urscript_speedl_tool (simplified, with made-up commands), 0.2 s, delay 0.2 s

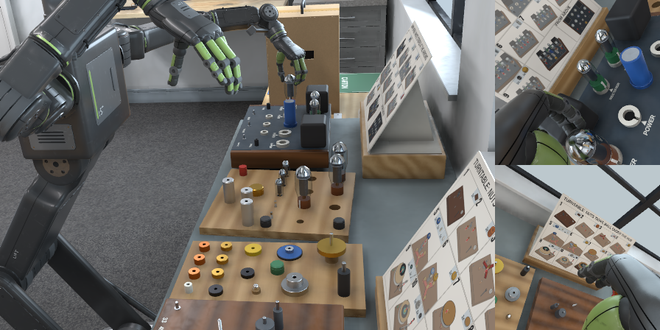R -93 282 941, -1 100 0, 92 1 -40, 96, tips 15 -12 123, 21 106 124, 4 106 125, -13 107 122, -28 104 102. L 100 573 1863, -2 100 -2, -75 0 66, 42, tips 14 -18 124, 24 -75 126, 5 -74 125, -10 -43 56, -22 -41 51. Base. Camera 735, -3 42 91, 100 7 0

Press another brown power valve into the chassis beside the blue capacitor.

right: speedl(in_tool([-0.002, 0.000, 0.000, 0.00, 0.00, 0.00]), a=5)
right: rq_move(0)
right: set_thumb([0.000, 0.000, 0.000])
right: set_index([0.000, 0.000, 0.000])
right: set_middle([0.000, 0.000, 0.000])
right: set_ring([0.000, 0.000, 0.000])
right: set_little([0.000, 0.000, 0.000])
left: speedl(in_tool([0.089, -0.100, -0.106, -0.03, -0.05, 0.13]), a=5)
left: rq_move(104)
left: set_thumb([0.000, 0.000, 0.000])
left: set_index([0.000, 0.000, 0.000])
left: set_middle([0.000, 0.000, 0.000])
left: set_ring([0.000, 0.002, 0.008])
left: set_little([0.000, 0.001, 0.006])
set_base([0.000, 0.000, 0.00])
